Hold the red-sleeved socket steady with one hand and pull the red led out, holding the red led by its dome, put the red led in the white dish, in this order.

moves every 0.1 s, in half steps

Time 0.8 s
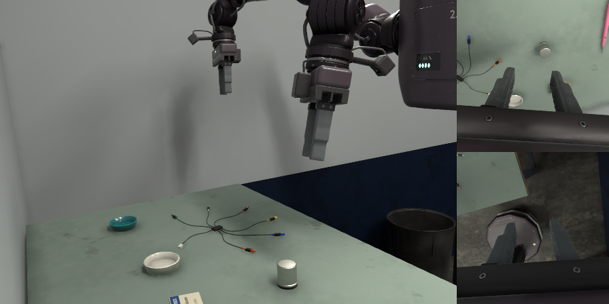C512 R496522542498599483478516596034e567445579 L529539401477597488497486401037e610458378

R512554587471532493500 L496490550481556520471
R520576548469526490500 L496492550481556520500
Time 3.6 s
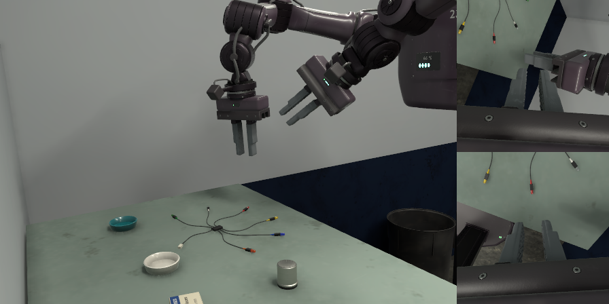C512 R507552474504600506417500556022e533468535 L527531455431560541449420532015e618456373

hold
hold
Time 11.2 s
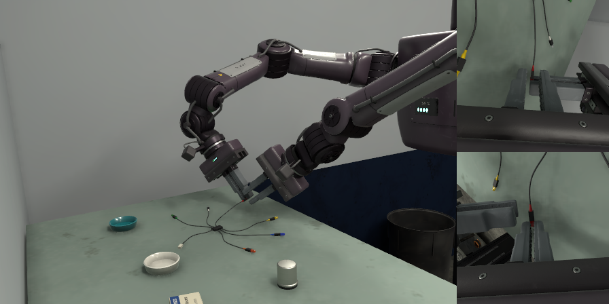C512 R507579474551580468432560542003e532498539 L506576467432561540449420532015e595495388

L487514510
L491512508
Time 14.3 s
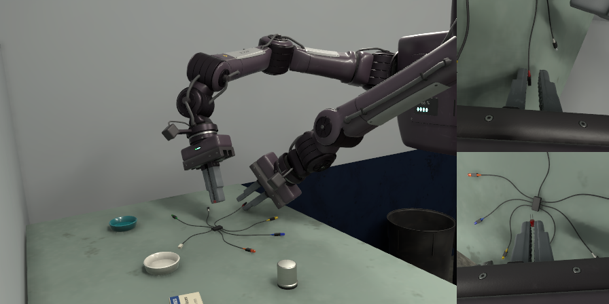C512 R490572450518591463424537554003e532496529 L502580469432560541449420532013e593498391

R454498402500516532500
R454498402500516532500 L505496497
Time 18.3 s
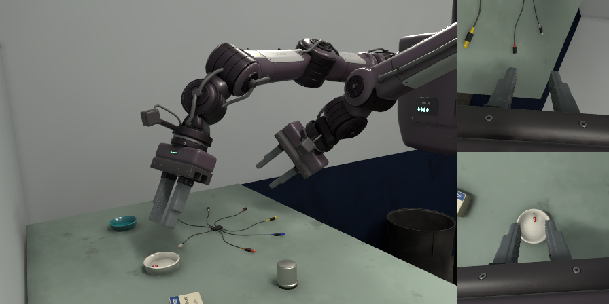C512 R468565406463587467432499573038e547503483 L516563464432560541449420532040e604486381

R506490506
hold
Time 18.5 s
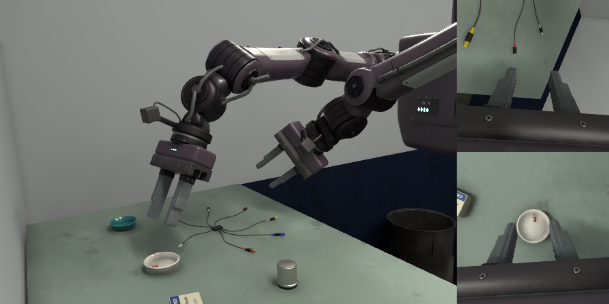C512 R467564406463587467432499573040e547503483 L516563464432560541449420532040e604486381

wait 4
R506498506
hold
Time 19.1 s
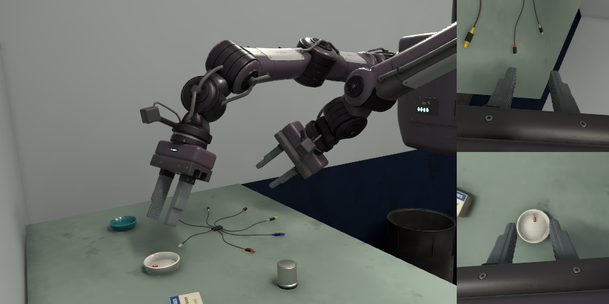C512 R468564406463587467432499573040e547503483 L516563464432560541449420532040e604486381

R508498509
R507498512
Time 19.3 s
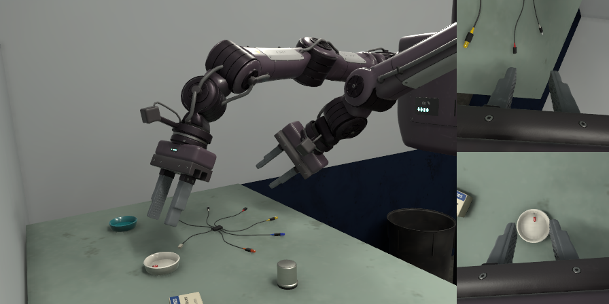C512 R468564406463587467432499573040e547502484 L516563464432560541449420532040e604486381

hold
R506498506
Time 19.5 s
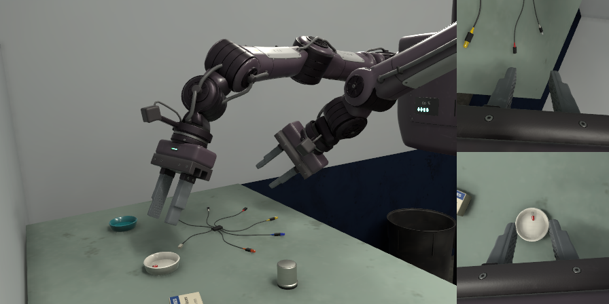C512 R468564407463587467432499573040e546501485 L516563464432560541449420532040e604486381

hold
hold
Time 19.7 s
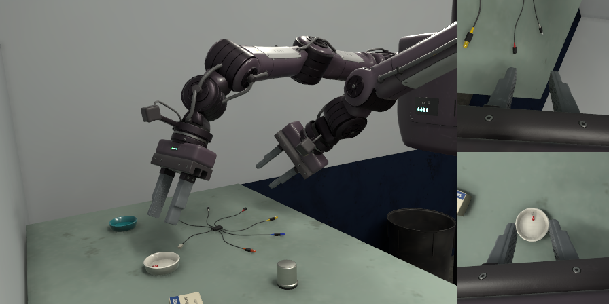C512 R468564407463587467432499573040e546501485 L516563464432560541449420532040e604486381

hold
hold
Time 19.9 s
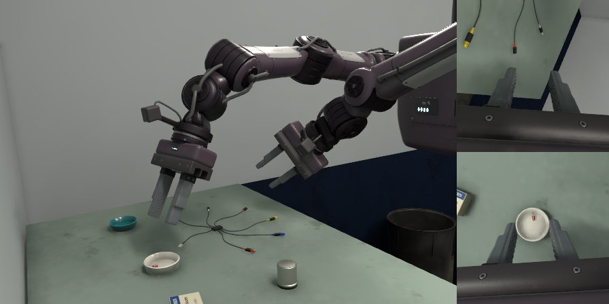C512 R468564407463587467432499573040e546501485 L516563464432560541449420532040e604486381

hold
hold
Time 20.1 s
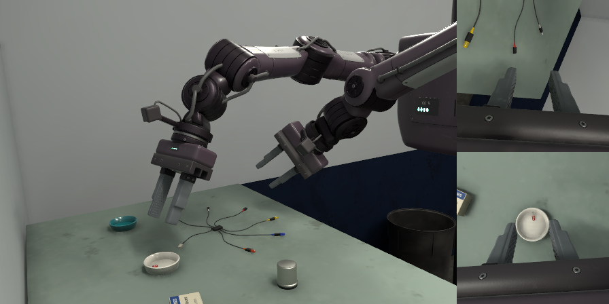C512 R468564407463587467432499573040e546501485 L516563464432560541449420532040e604486381

hold
hold
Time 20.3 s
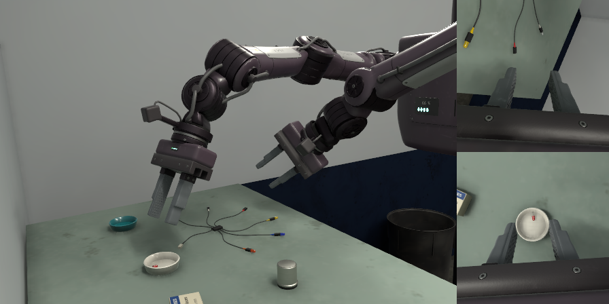C512 R468564407463587467432499573040e546501485 L516563464432560541449420532040e604486381

hold
hold
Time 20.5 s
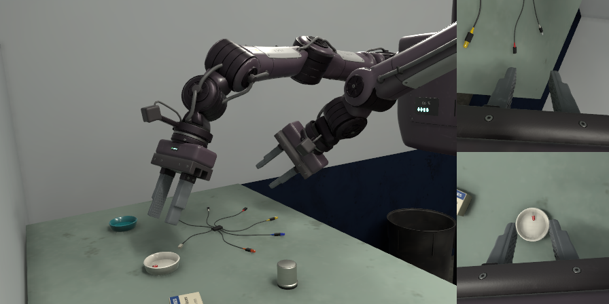C512 R468564407463587467432499573040e546501485 L516563464432560541449420532040e604486381

done
